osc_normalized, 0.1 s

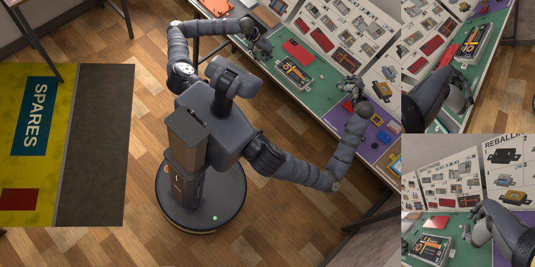R 617 -194 923, 10 82 -57, 99 -11 0, 4, tips 18 33 107, 18 61 108, 6 44 74, -10 40 66, -21 39 59. L 523 154 799, -10 -10 -99, -71 70 0, 0, tips 17 -35 106, 19 -55 108, 7 -44 69, -9 -40 61, -21 -39 55. Base. Camera -410 -322 2164, 30 27 -92, 72 -69 4

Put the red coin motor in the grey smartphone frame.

[0.000, 0.000, 0.000, 0.000, 0.000, 0.000, 0.91, 0.000, 0.000, 0.000, 0.000, 0.000, 0.000, 0.000, 0.000, 0.000, 0.000, 0.000, 0.000, 0.000, 0.000, 0.000, 0.000, 0.000, 0.016, 0.000, 0.000, 0.000, 1.00, 0.000, 0.000, 0.000, 0.000, 0.000, 0.000, 0.000, 0.000, 0.000, 0.000, -0.006, -0.007, -0.003, -0.007, -0.004, 0.000, 0.000, 0.000]
